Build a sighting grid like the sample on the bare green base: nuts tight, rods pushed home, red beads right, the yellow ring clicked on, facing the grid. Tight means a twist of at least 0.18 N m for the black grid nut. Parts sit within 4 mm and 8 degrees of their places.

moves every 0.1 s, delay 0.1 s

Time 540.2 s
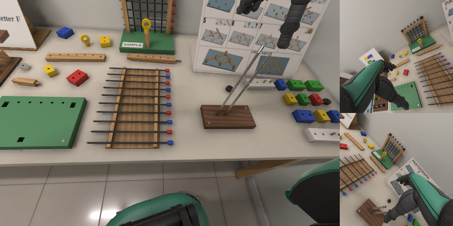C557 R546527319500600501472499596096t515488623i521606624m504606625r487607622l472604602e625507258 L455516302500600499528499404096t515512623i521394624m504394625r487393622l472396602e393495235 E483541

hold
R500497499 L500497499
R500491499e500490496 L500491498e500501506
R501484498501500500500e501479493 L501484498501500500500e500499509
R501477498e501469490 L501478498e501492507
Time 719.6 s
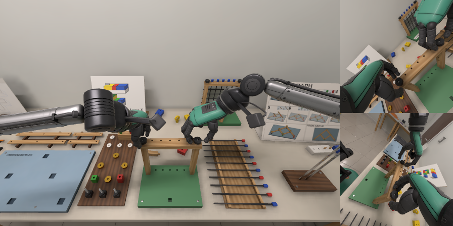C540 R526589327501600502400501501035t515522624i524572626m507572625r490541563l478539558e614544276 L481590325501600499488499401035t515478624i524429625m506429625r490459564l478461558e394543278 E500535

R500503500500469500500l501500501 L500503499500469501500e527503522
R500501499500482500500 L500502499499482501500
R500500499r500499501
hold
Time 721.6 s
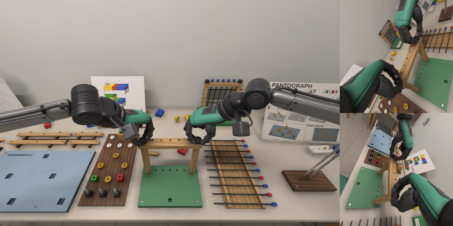C540 R526590326500600501412500548016t515531624i524560625m506564625r490540561l479540555e618543270 L481591325499600499433499426017t517468624i523436625m506436625r490460562l479460556e388542271 E500535

R501500501500540500500 L500499501500545499500
R501500501500540500500r500501497l500501498 L500499500500545500500r500500497l500500498e511503514
R501500501500540500500 L500499500500545500500
R501500501500540500500 L501499500500545500500t498487496i499507498m500508497r499499498l500499498
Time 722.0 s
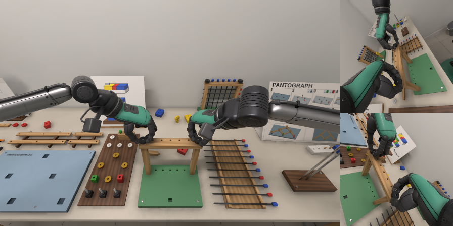C540 R526590326500600501450499587016t515531624i524560625m507564625r490540559l479540553e617542272 L481591325500600500402500480017t517468624i524436625m506436625r491460559l479460554e390543273 E500535

R501499501500539500500r500501499l500501499 L501500500499544500500t497489496i499506498
R501499501500533500500 L501500500500537500500m500507497
R501500500500525499500e482500518 L500500499500528500500r500499499l500499499e517500516
R501499499500514499500i499495499r499501499 L500499499500516500500t497487496
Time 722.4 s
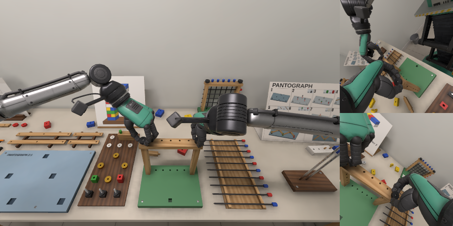C540 R526590326499600501501499600017t514530624i524560625m507564625r490541557l478541552e610544280 L481591325501600500407501538017t517469624i523437625m506437625r490459557l479459552e399546282 E500535

R501499499t503514496i498495498m499492497l500500499 Lt497485495i499507498m500508497r500498499l500499499
Rt503516495i498494498m499491497r500502499 Lt497483495i499509498m500509497
Rt504517495i498493498
Rt503513496i499495498m500493497r500501500 Lt498487496i500506498m500507497
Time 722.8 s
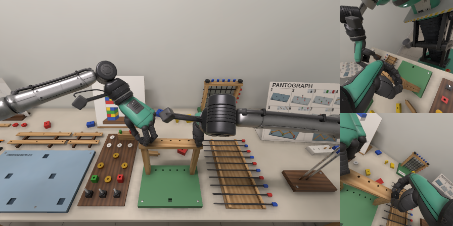C540 R526590326500600501513499599016t514530624i524560625m506564625r490542556l478542551e607544283 L481591325501600500414501550017t517469624i523436625m506437625r490458556l478458551e401545284 E500535

R501499500500497500500t501504499i500498499m500498499r500499500 L500500499500498500500t499496499i500502499m500502499
R501499500500494500500t500499500i500501500m500501500 L500500499500495500500t500501500i500499500m500499500r500501500
R501499500500492500500t500499500 L501499499500492500500t500502500i499498500m500499500
R501499499500491500500t500498500i500502500m500502500 L501499500500491500500t500502500i499498500m500498500
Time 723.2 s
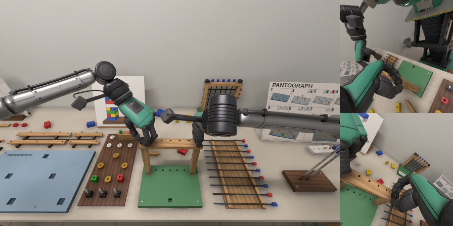C540 R525590326500600501510499600018t514529624i524560625m507565625r490542556l478542551e607544283 L481591325501600500412501547019t517470624i524436625m506436625r490458556l478458551e400546284 E500535

R501499499500489500500t500498500i500503500m500503500 L500499500500490500500t500502500i500497500m500498500
R501498499500488500500t500495500i500508500m500506500r500499502l500500501 L500498500500489500500t499506500i500494500m500494500r500500502l500501501
R500493500499488500500t500491500i500514500m500508500r500499504l501498505 L500493500500489500500t499508500i500492500m500492500r500501504
R500488500500489500500t500493500i500510500r500498507l501499504 L500488499500489500500t498507500i500494500l501502505
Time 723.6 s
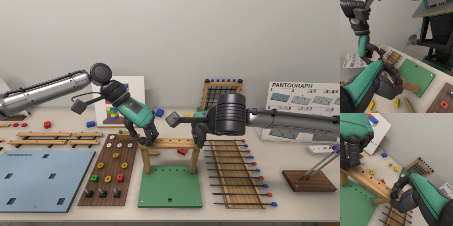C540 R526590326500600501495499600025t514526624i524564625m507568625r490542556l478542551e610543280 L481590325501600500406501534025t517473624i523432625m506433625r490458556l478458551e398545281 E500535

R500482500500490501500t501496500r500499506l501498506 L500482500500490500500m500496500r500501506l501501504
R500480499500491500500 L500480500500491500500t499502500l501502504
R500482500500494500500r500501503l500499504 L500482500500494500500r500500504l501502503
R500488500500496500500r500500502l500500502 L500488499500496500500r500500502
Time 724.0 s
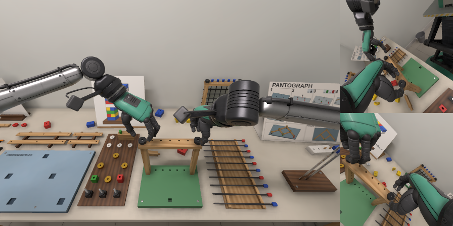C540 R526583326500600501481499598040t515520624i524574625m507574625r490540563l479539557e613541277 L481584325501600500402501520039t515480624i523426625m506426625r490460563l479460556e395543279 E500535

R500494500r500500502l500500502 L500493500r500500502l500500502
Lr500500502
R500499500r500500501
Ll500499501
